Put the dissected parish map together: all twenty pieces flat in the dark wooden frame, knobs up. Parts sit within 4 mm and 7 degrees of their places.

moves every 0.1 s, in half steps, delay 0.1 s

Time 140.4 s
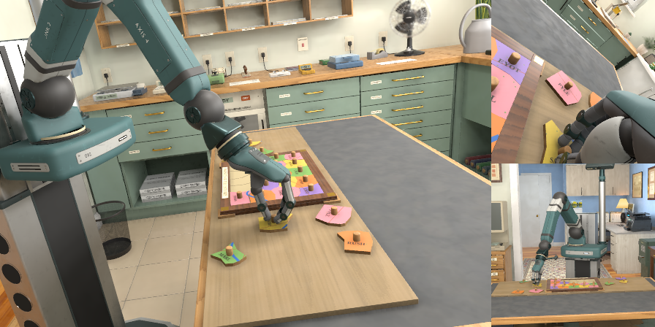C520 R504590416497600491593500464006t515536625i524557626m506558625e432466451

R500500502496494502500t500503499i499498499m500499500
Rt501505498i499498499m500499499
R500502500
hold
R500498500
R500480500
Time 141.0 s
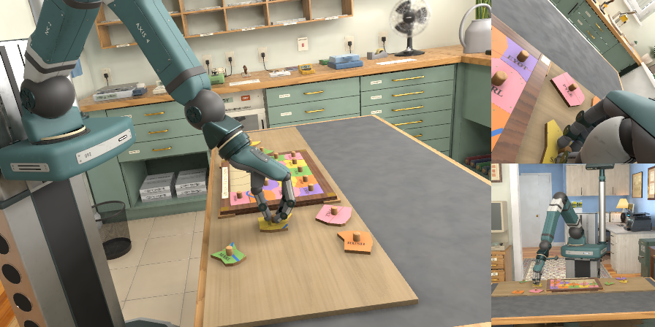C520 R504590416496599488595500469004t515537624i524555625m506557625e433466451

R498462502
R493446518502500498500
R484446541504498498500
R475462567506498498500
R470482588508498498500
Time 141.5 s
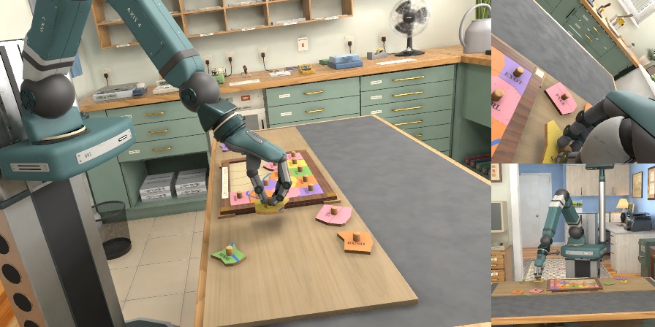C520 R502581420497599489595499469004t515537624i524555626m506557625e426459456

R467496596512498497500
R467500598512498497500
R467502598512498497500
R469502596512496497500
R470510588510494498500
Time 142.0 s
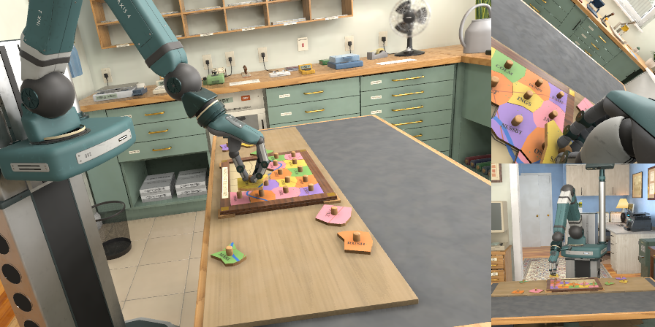C520 R493579444500600497596499471004t515537624i524555626m506557625e419453465

R478520573508494500500
R488530545
R497532520502498500500
R500522506
R500508502
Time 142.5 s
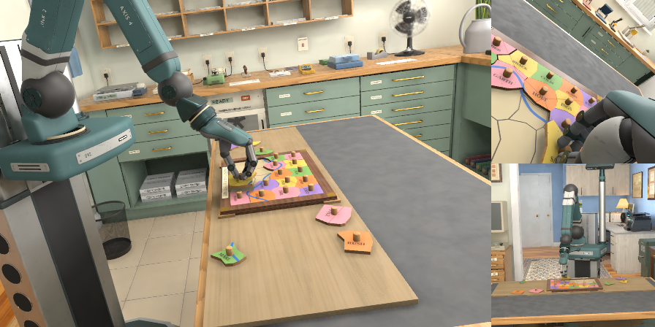C520 R488584458501600503597500474004t515537624i524555626m506557625e421453469

hold
hold
R500500500504504500500
R500502500506506498500
R500506500504506498500t500503499m500498498
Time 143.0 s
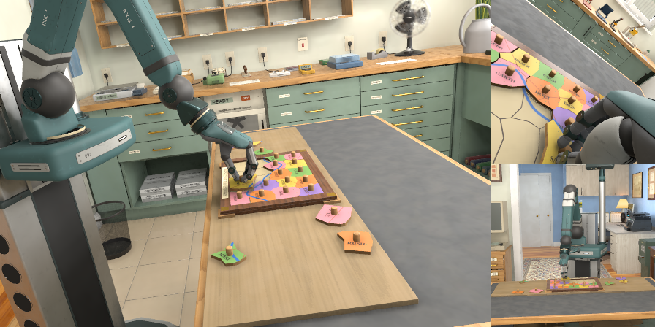C520 R488585458501600503596500473004t515537624i524555626m506557625e422453469

R500512500
R500514502
R500514504500498500500
hold
R500504500
